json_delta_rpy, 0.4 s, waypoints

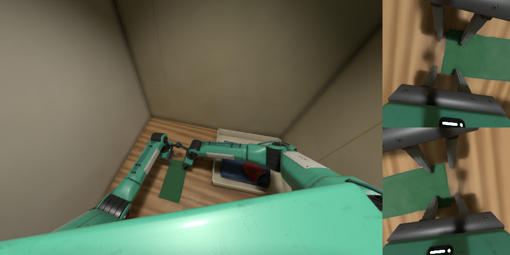R 522 -33 29, 11 30 -95, 91 -40 -2, 44. L 556 50 30, -11 -22 -97, -92 39 2, 44. Base. Head -9 52. Camera 130 -12 880, 61 -9 -79, -15 -99 0

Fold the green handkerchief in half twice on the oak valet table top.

{"right": {"position": {"x": 1.6, "y": 1.1, "z": -13.2}, "rotation": {"roll": -0.1, "pitch": -0.4, "yaw": 0.4}}, "left": {"position": {"x": -0.2, "y": -3.7, "z": -15.4}}, "head": {"pan": 0.1, "tilt": 0.2}}
